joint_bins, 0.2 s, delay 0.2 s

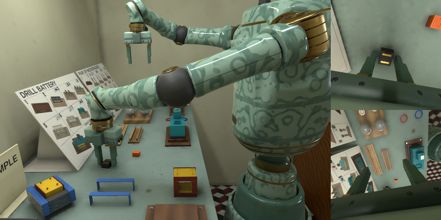R joints 101 38 -71 90 150 -145 -159, 520 -219 1110, 0 0 -100, -100 1 0, 73. L joints 79 15 -86 54 104 -94 -36, 597 139 817, -1 0 -100, -97 23 1, 40. Torso joints 311. Base. Camera 366 833 1198, 4 -96 -29, -100 -4 -3

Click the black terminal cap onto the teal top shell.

128 128 128 128 128 128 128 169 128 128 128 129 128 127 129 0 128 128 128 128
